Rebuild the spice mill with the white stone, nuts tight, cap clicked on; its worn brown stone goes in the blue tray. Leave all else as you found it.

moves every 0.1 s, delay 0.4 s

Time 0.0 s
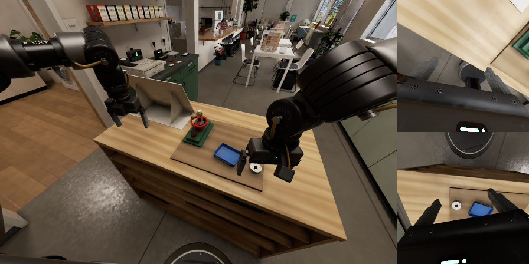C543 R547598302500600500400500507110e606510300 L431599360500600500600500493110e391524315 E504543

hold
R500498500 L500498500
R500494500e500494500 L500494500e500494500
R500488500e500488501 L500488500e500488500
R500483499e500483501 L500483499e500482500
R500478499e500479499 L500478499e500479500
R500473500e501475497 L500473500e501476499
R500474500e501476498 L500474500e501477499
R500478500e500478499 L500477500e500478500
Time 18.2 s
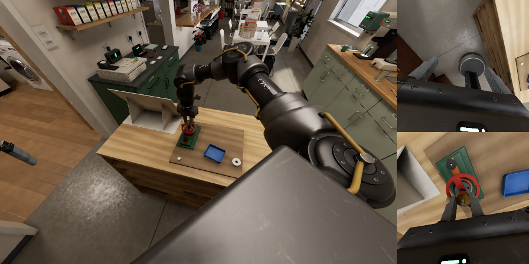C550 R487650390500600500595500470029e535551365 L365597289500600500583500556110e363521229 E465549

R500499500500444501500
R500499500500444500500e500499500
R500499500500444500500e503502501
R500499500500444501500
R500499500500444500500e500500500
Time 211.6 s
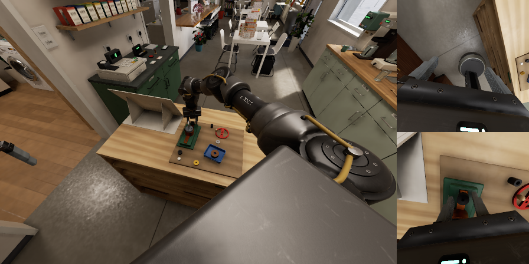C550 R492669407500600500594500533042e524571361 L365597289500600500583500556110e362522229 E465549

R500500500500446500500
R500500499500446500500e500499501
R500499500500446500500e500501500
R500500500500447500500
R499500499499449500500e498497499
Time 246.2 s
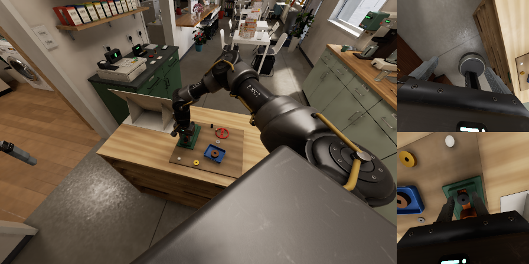C550 R482668372500600500405500531042e529559363 L365597289500600500583500556110e362521229 E465549

R500500500500500500460
hold
R501500500500500500473
hold
R501500500500512500500
R501500500500534500500
R501500500500550500500
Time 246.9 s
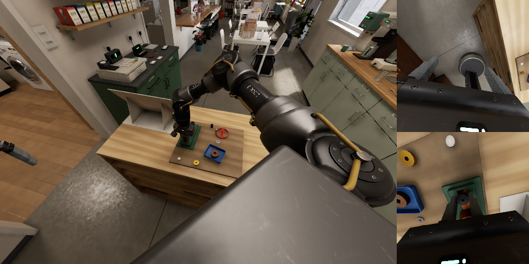C550 R482668372500600500405500531027e529559363 L365597289500600500583500556110e362521229 E465549

R501500500500555500500
R501500500500555500500
R501500500500555500500
R501500500500556500500
R501500500500556500500
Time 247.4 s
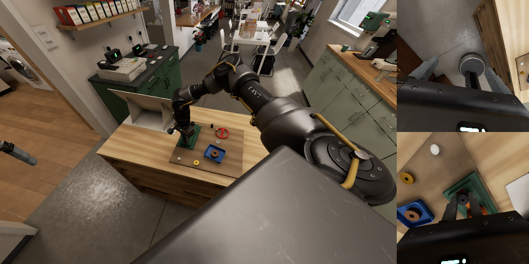C550 R482668372500600500434500575027e532563364 L366597289500600500583500556110e363521229 E465549

R501500500500555500500
R501500500500555500500
R501500500500556500500
R501500500500556500500
R501500500500555500500e503508499
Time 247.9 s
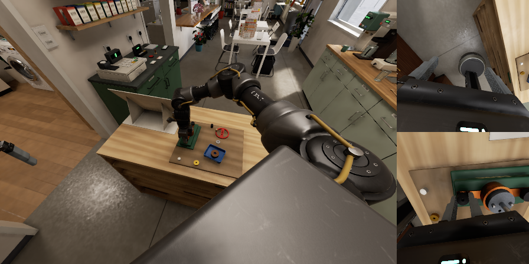C550 R482668372500600500531500595027e535570364 L366597289500600500583500556110e363521229 E465549

R501500500500556500500
R501500500500555500500e500502500
R501500500500555500500
R501500500500555500500e500500500
R501500500500556500500e500499500
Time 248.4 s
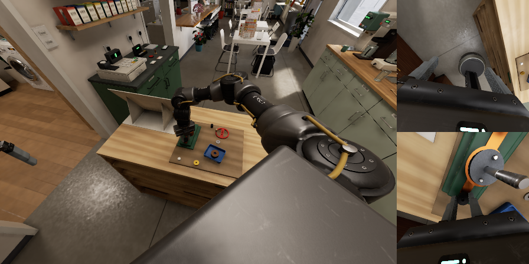C550 R482669372500600500597500523027e537576363 L366597289500600500583500556110e363521229 E465549

R501500500500555500500e498498501
R501500500500555500500
R501500500500556500500e500500500
R501500500500556500500e499498500
R500500500500556500500e499499500
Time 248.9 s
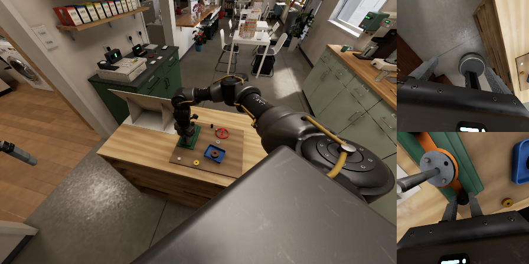C550 R482669372500600500570500428027e537576363 L366598289500600500583500556110e363522229 E465549

R500500500500555500500e499500500
R500500500500555500500e499499500
R501500500500555500500e500500500
R501500500500555500500
R501500500500555500500
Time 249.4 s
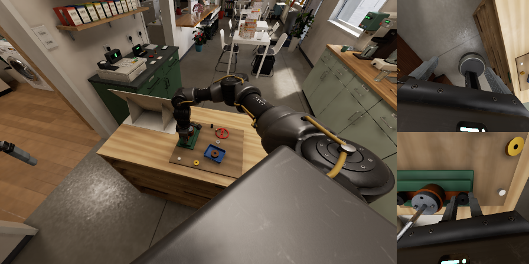C550 R482669372500600500474500403027e537576363 L365597289500600500583500556110e362521229 E465549

R501500500500544500500e501506499
R501500500500522500500
hold
hold
R501500500500500500515
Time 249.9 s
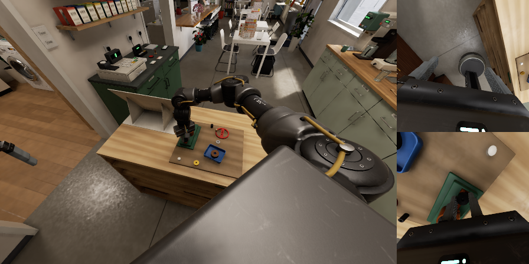C550 R482669372500600500405500470027e538579363 L366598289500600500583500556110e363521229 E465549

hold
hold
hold
R499500500500496500500
R499500500500477500500
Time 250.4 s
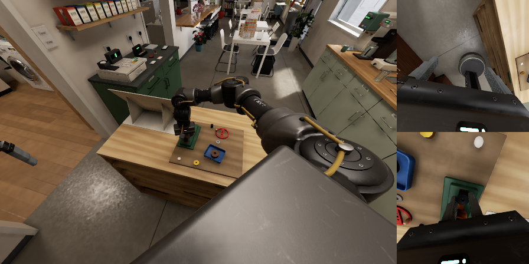C550 R482669372500600500402500481034e538579363 L365598289500600500583500556110e362521229 E465549

R499500499500456500500
R500499499500447500500
R500499500500444500500e496487502
R500500500500444500500
R500500500500444500500
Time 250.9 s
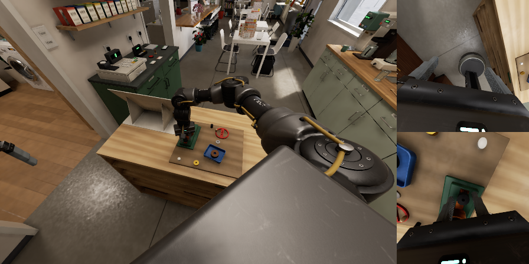C550 R482669372500600500409500459042e537578363 L365597289500600500583500556110e362521229 E465549

R500500500500445500500
R500499500500445500500e495487501
R500499500500445500500
R500500499500445500500
R500500499500445500500
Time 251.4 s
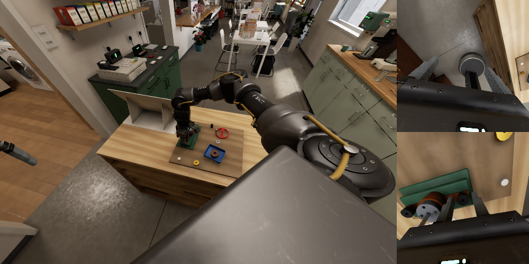C550 R482669372500600500488500401042e535572364 L365597289500600500583500556110e362521229 E465549

R500500500500445500500e492487500
R500499501500444500500
R500499500500444500500
R501500500500444500500
R501500500500445500500e496495500
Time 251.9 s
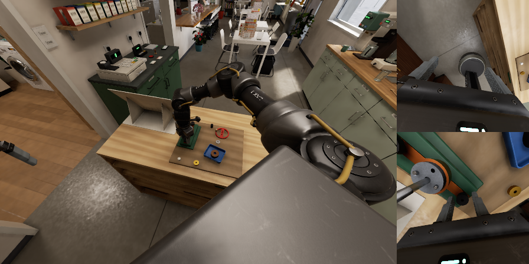C550 R482669372500600500578500438042e532565364 L365597289500600500583500556110e362521229 E465549

R500500499500445500500e499499500
R500500500500445500500
R500499500500444500500e500500500
R500499500500445501500
R501501500500446500500e501502500
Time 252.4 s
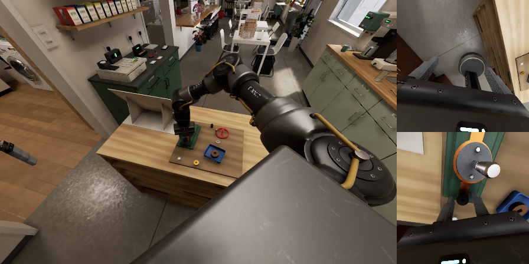C550 R482668372500600500589500545042e530561364 L365597289500600500583500556110e363521229 E465549

R500500500500445500500e500503501
R500499500500444500500e500500501
R501500500500444500500e501501501
R500499500500444500500e500499500
R500500500500445500500e500501500
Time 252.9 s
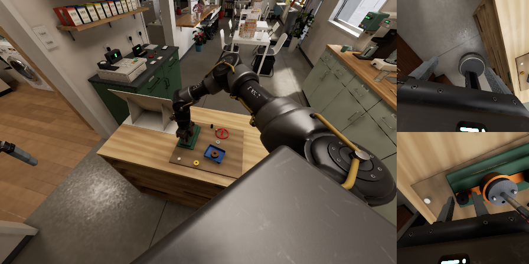C550 R482669372500600500518500598042e529562364 L365598289500600500583500556110e362522229 E465549

R500500500500445500500
R500500500500448500500
R500500499499468500500
R500500499499488500500
R500500500
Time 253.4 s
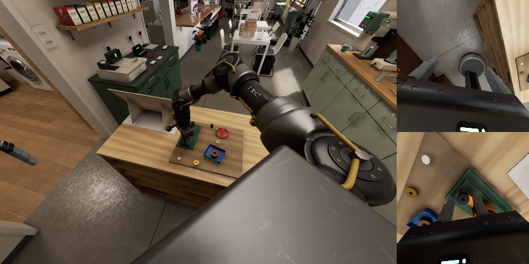C550 R482669372500600500425500566042e529561364 L365597289500600500583500556110e362521229 E465549

hold
R500500500500500500460
R500500500500500500460
R500500500500500500460
R500499500500500500468
hold
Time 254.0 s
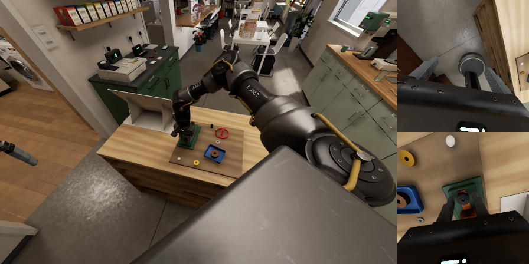C550 R482669372500600500405500532042e528559363 L365598289500600500583500556110e362521229 E465549

hold
R501499500500504500500
R500500500500522500500
R500500500500541500500
R500500500500551500500
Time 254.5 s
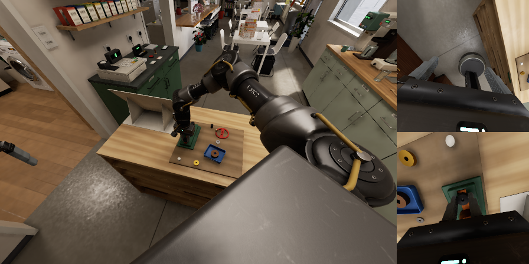C550 R482669372500600500405500532025e528559363 L365598289500600500583500556110e362521229 E465549

R501500500500553500500
R500500500500553500500
R500500500500553500500
R500500500500553500500
R500500500500553500500
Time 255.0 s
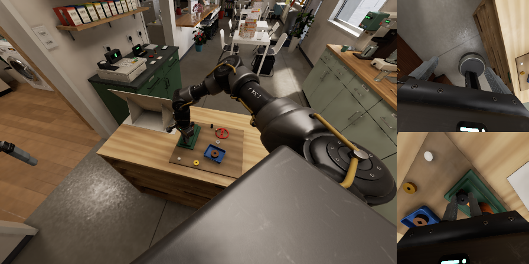C550 R482669372500600500456500590025e531564364 L365598289500600500583500556110e362521229 E465549

R500500500500552500500e503508500
R500500500500552500500
R500500500500553500500
R500500500500552500500
R501500500500552500500
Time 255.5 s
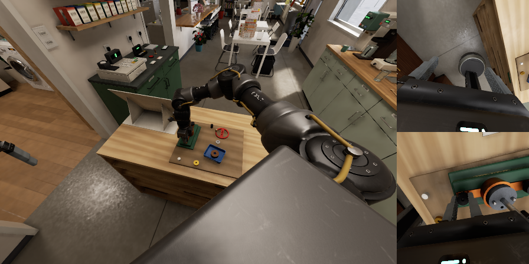C550 R482669372500600500542500591025e534570364 L365597289500600500583500556110e362521229 E465549

R501500500500553500500
R501500500500552500500
R500500500500553500500e500502499
R500500500500553500500
R501500500500552500500e501499500
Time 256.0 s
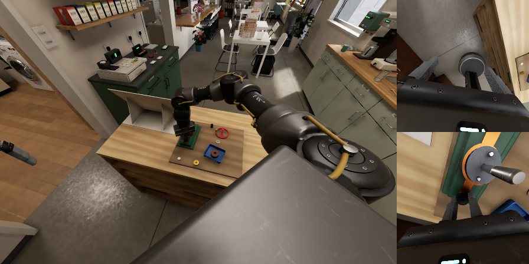C550 R482669372500600500600500507025e537575363 L365597289500600500583500556110e363521229 E465549

R501500500500543500500e500496501
R501500500500534500500
R501500500500523500500
R501500500500514500500
R501500500500508500500
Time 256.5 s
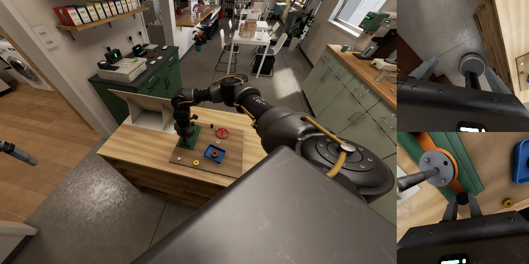C550 R482669372500600500574500433025e537576363 L365597289500600500583500556110e363521229 E465549

hold
hold
R500500500500502500517
hold
hold
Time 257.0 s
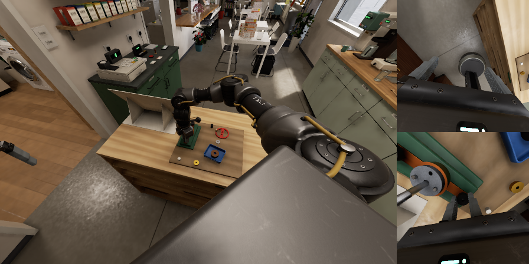C550 R482669372500600500557500418025e537577363 L365597289500600500583500556110e363521229 E465549

hold
hold
R500499499
R500498499
R500492500e500489502
R501484501500499500500e502480503
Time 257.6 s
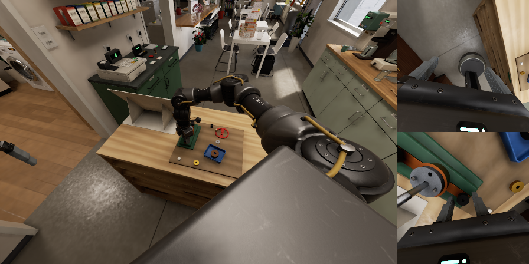C550 R482669372500600500556500417042e537577363 L365597289500600500583500556110e362521229 E465549

R507474503500495500500e508474505
R516469506500491500500e516467506
R531475512500488500500e528471506
R543484517499486500500
R550495519499485500500
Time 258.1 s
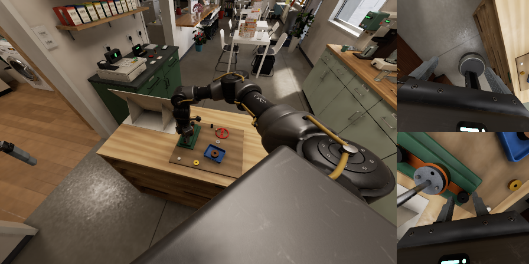C550 R482665373500600500557500418042e538570364 L365598289500600500583500556110e362521229 E465549

R552502520500485500500
R551507521500485500500
R549510520500485500500
R548513519500485500500
R546515518500486500500
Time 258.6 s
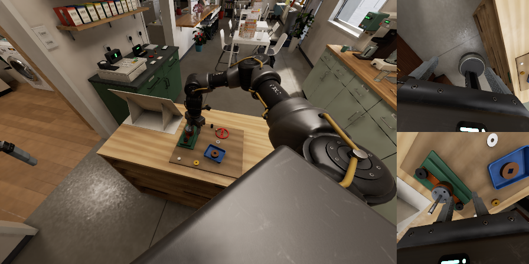C550 R502656380500600500575500434042e558561366 L365597289500600500583500556110e362521229 E465549

R542516516500487499500
R537516514500488499500
R530515512501490500500
R524515510501492500500
R517514507500494500500
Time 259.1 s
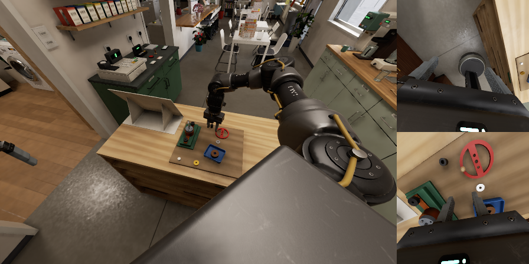C550 R528662391500600500590500456042e575564363 L365597289500600500583500556110e362521229 E465549

R511512504500496500500
R505508502
R502505501500499500500
R500502500
hold
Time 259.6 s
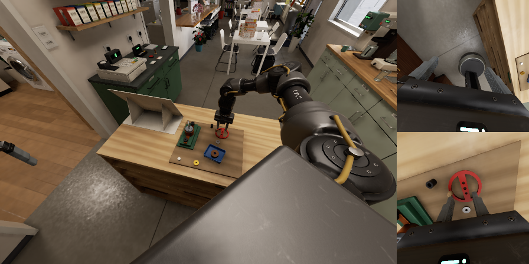C550 R541670396500600500596500471042e579567362 L365597289500600500583500556110e362521229 E465549

hold
hold
R500507499500500500490
R500515499
R500518500
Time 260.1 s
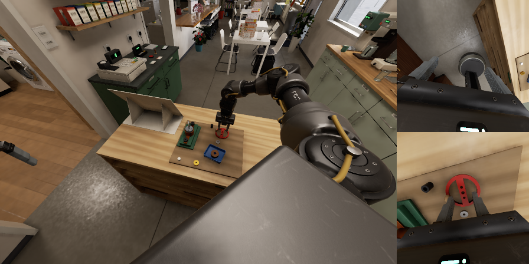C550 R542672396500600500596500473042e579568362 L365597289500600500583500556110e362521229 E465549

R500516500
R500512499
R500509500
hold
hold
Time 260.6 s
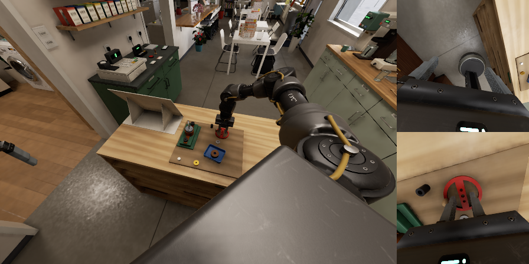C550 R542679396500600499596500473032e577572362 L365597289500600500583500556110e362521229 E465549

hold
R500500500501500500468
hold
hold
hold
hold
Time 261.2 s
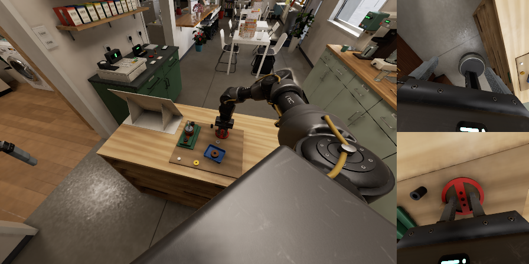C550 R542681396500600500596500473032e576573362 L365597289500600500583500556110e362521229 E465549

hold
R500497500
R500492500
R496482499
R489471498
R478462497
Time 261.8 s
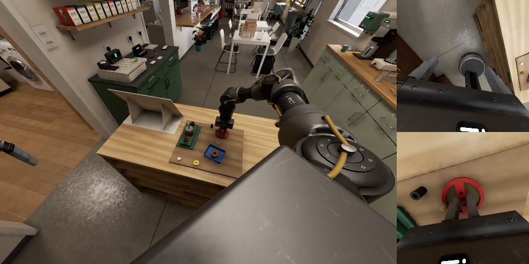C550 R542681396500600500596500473018e576573362 L365597289500600500583500556110e362521229 E465549

R470460496499499500500
R464462496e481479506
R461465495e476480507
R459467495500499500500e474481505
R458467495
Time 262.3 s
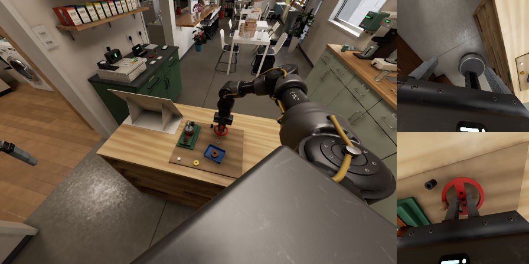C550 R536668395500600501596500473018e576565363 L365597289500600500583500556110e362521229 E465549

R458469495
R456471494e465481503
R456475494500499500500e462481501
R460479495e462484499
R465485496
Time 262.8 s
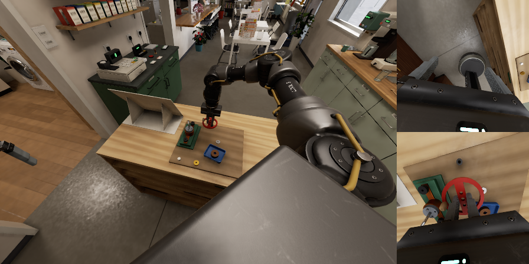C550 R515650393500600500597500474018e562555365 L365597289500600500583500556110e362521229 E465549

R467489497
R475498497
R483506498500499500500
R490510499
R496509499
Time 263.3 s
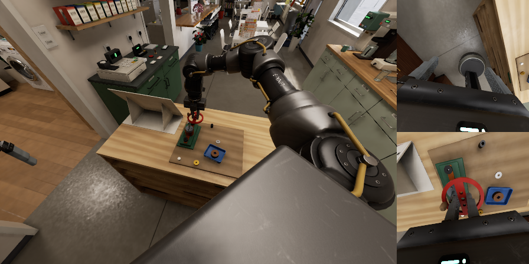C550 R492638390500600500597500475018e544549365 L366597289500600500583500556110e363521229 E465549

R500506499
hold
hold
hold
hold
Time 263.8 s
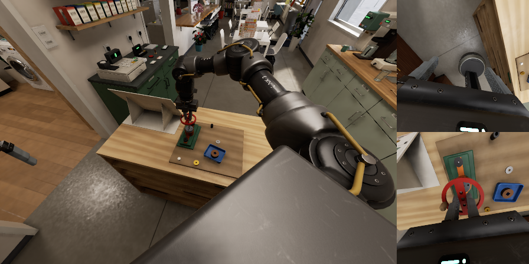C550 R487642390500600500597500476018e538551365 L366597289500600500583500556110e363521229 E465549

hold
R500500500
R500501500
R500503500
R500504500
